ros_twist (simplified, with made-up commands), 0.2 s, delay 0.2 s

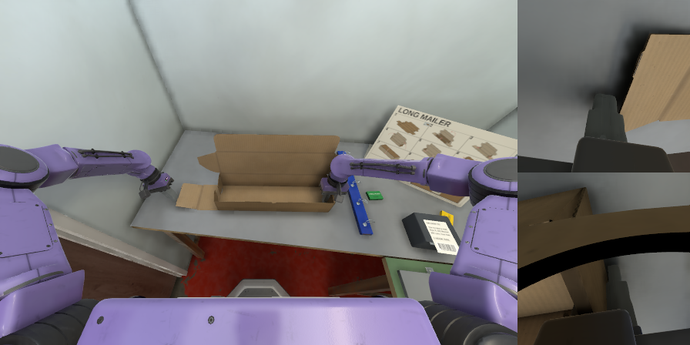R 478 -294 19, -13 0 -99, -3 -100 0, 10. L 492 368 24, -15 -33 -93, 3 -95 32, 0. Base. Head 0 53. Camera 124 2 687, 61 0 -80, 0 -100 0

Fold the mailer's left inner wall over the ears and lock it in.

right_twist: {linear: {x: 0.000, y: 0.000, z: 0.000}, angular: {x: 0.00, y: 0.00, z: 0.00}}
right_gripper: {position: 0.008}
left_twist: {linear: {x: 0.000, y: -0.076, z: 0.084}, angular: {x: -0.25, y: 0.01, z: 0.03}}
left_gripper: {position: 0.000}
cmd_vel: {linear: {x: 0.000, y: 0.000}, angular: {z: 0.00}}
head: {pan: 0.00, tilt: 0.00}
